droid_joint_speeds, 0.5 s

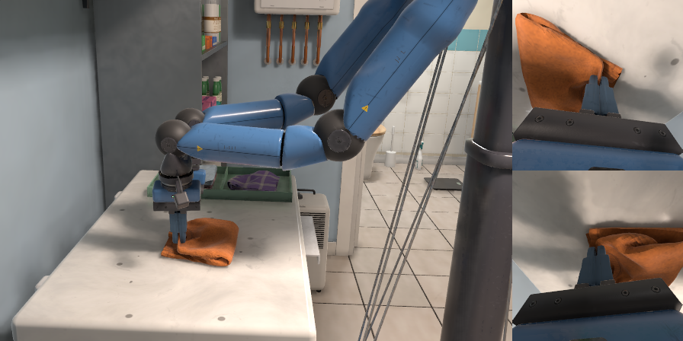R joints -24 33 53 5 -77 -73, 603 40 43, 12 14 -98, -99 -10 -13, 3. L joints -6 26 67 8 -91 -78, 585 129 44, 0 -14 -99, 99 10 -1, 4. Torso joints 787. Base. Camera 394 1151 502, 3 -96 -29, -100 -4 2

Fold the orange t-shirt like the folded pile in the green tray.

[0.00, 0.08, -0.18, 0.00, 0.08, 0.00, 0.94, 0.00, 0.10, -0.20, 0.00, 0.04, -0.01, 0.94, 0.000, 0.000, 0.000, 0.000]
